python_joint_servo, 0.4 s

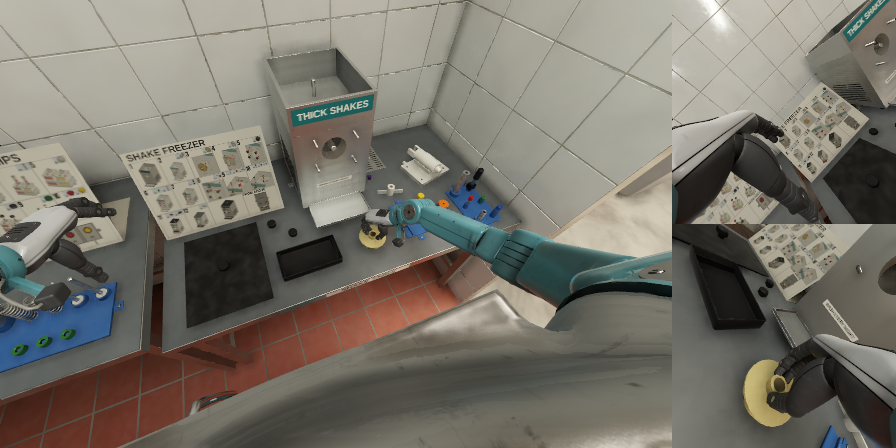R joints 25 34 -41 59 68 -30 -35, 482 -301 763, 0 0 -100, 87 50 0, 22, tips 15 28 124, 24 65 125, 6 65 124. L joints 65 79 -79 134 25 -50 68, 448 280 1100, 31 -5 -95, -94 16 -31, 96, tips 15 12 123, 21 -106 124, 4 -106 125. Torso joints 431. Base. Camera 100 -25 1476, 53 -20 -82, -35 -94 0
right.servo_j([0.444, 0.592, -0.714, 1.021, 1.194, -0.530, -0.614])
right.gripper.move(0.022)
right.move_thumb(0.015, 0.028, 0.124)
right.move_index(0.024, 0.065, 0.125)
right.move_middle(0.006, 0.065, 0.124)
left.servo_j([1.140, 1.385, -1.373, 2.344, 0.440, -0.873, 1.190])
left.gripper.move(0.096)
left.move_thumb(0.015, 0.012, 0.123)
left.move_index(0.021, -0.106, 0.124)
left.move_middle(0.004, -0.106, 0.125)
torso.move(0.431)
base.move(0.000, 0.000, 0.000)

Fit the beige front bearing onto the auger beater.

right.servo_j([0.423, 0.694, -0.717, 1.290, 0.973, -0.593, -0.409])
right.gripper.move(0.007)
right.move_thumb(0.017, 0.047, 0.118)
right.move_index(0.022, 0.054, 0.122)
right.move_middle(0.006, 0.055, 0.121)
